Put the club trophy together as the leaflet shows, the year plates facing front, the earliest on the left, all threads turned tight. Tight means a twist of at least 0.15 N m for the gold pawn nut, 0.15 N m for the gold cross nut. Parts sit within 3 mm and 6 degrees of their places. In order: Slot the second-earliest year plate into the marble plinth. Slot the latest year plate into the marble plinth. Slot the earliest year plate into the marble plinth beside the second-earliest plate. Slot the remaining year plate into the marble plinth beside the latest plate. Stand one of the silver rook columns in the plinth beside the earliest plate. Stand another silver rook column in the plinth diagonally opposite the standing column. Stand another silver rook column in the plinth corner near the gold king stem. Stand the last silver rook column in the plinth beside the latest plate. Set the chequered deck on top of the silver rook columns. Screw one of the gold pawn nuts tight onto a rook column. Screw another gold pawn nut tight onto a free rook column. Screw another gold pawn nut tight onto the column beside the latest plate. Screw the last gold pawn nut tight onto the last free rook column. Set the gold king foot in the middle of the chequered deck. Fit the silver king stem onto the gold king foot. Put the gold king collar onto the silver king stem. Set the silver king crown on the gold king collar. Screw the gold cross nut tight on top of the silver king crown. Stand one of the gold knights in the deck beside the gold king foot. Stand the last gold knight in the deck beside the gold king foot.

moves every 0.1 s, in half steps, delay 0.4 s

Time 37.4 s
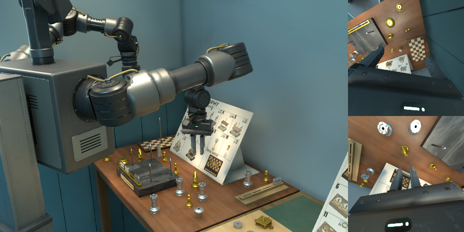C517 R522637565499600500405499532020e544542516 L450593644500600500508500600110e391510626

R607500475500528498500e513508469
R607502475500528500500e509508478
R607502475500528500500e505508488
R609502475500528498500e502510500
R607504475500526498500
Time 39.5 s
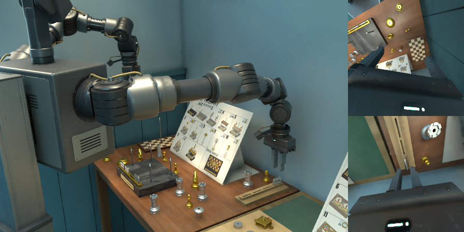C517 R591648549499600500450500587023e549557508 L450594644500600500508500600110e391510626

R500556502
R500548502500500498500
R500530500500500498477
R500512500
hold
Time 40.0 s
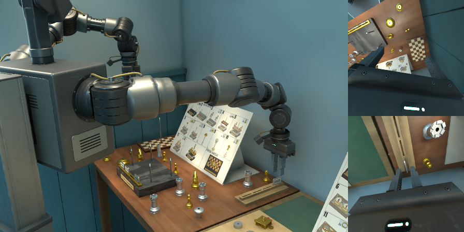C517 R591653549499600500450500587023e548561510 L450593644500600500508500600110e391510626

hold
R500498500
R500486500
R500472500500498500500
R498462500500490500500
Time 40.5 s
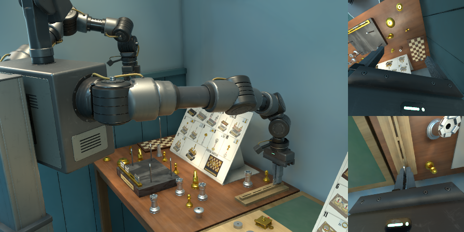C517 R591661550500600500450500587002e547567512 L450593644500600500508500600110e391510626

R496458500500480500500
R486456499498462500500
R476456501500444500500
R460460504500436500500
R444466505500434502500
